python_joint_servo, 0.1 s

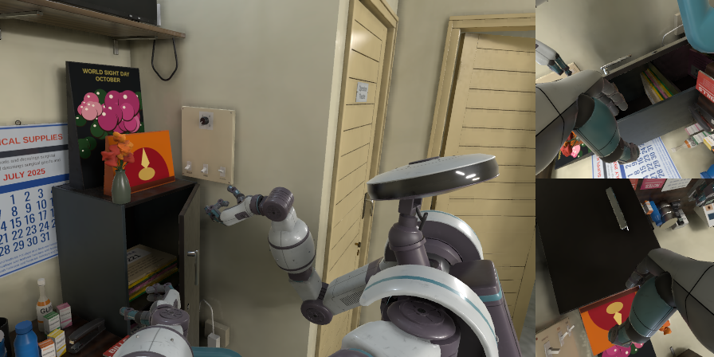R joints 65 14 -17 131 3 -91 -109, 749 -193 1298, 88 -43 21, 46 63 -63, 57, tips 22 6 153, 22 110 155, 8 55 93. L joints 113 67 -104 124 -15 -20 17, 749 175 1094, 98 0 -20, 0 100 1, 70, tips 21 -13 153, 30 -103 155, 6 -103 154. Torso joints 471. Camera 64 791 1678, 44 -86 -24, -88 -46 5
right.servo_j([1.131, 0.250, -0.293, 2.281, 0.046, -1.581, -1.898])
right.gripper.move(0.057)
right.move_thumb(0.022, 0.006, 0.153)
right.move_index(0.022, 0.110, 0.155)
right.move_middle(0.008, 0.055, 0.093)
left.servo_j([1.972, 1.172, -1.823, 2.169, -0.267, -0.353, 0.296])
left.gripper.move(0.070)
left.move_thumb(0.021, -0.013, 0.153)
left.move_index(0.030, -0.103, 0.155)
left.move_middle(0.006, -0.103, 0.154)
torso.move(0.471)

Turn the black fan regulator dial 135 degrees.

right.servo_j([1.309, 0.243, -0.364, 2.136, -0.108, -1.680, -1.898])
right.gripper.move(0.056)
left.servo_j([1.972, 1.171, -1.823, 2.169, -0.266, -0.353, 0.295])
left.gripper.move(0.071)
left.move_thumb(0.021, -0.012, 0.154)
